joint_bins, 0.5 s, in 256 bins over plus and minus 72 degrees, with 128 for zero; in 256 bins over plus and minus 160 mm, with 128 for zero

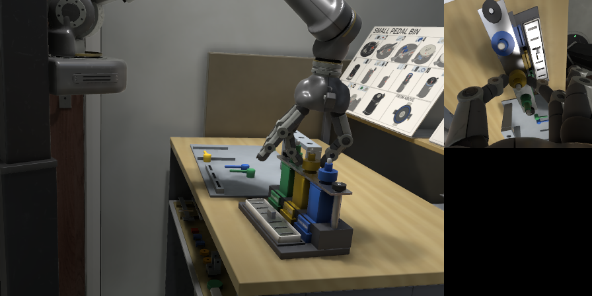R joints 35 53 -41 86 19 68 121, 344 -538 983, -3 4 -100, -69 72 5, 33, tips 0 -30 176, 30 105 172, 0 26 178, -30 99 175. Torso joints 866. Base. Camera -450 -1146 1234, 64 73 -24, 76 -65 6

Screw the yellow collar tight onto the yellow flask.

128 128 128 128 128 128 128 77 128 122 128 128 137 121 128 133 128 128 143 118 128 128 128 128
